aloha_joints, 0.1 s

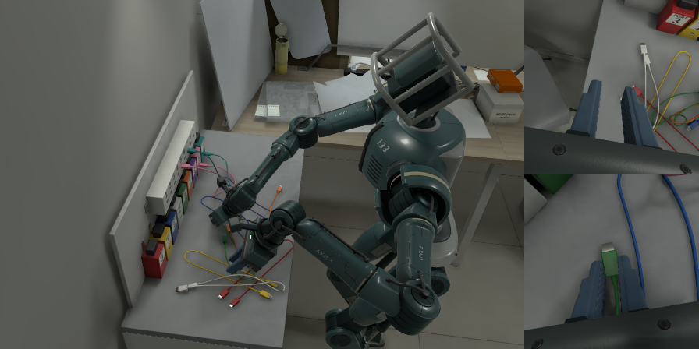R joints 76 -13 -101 47 50 -82 104, 589 41 16, 47 -32 -82, -56 -83 0, 15. L joints 120 87 -102 116 82 -75 31, 463 410 261, 57 0 -82, 1 -100 0, 22. Torso joints 383. Base. Camera 313 1136 1175, 9 -75 -65, -99 -13 2
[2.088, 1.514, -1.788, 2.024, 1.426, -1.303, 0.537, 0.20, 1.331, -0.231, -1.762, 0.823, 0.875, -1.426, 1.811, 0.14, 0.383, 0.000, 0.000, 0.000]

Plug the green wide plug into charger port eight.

[2.088, 1.514, -1.788, 2.025, 1.426, -1.303, 0.538, 0.20, 1.346, -0.209, -1.753, 0.878, 0.877, -1.453, 1.828, 0.00, 0.383, 0.000, 0.000, 0.000]
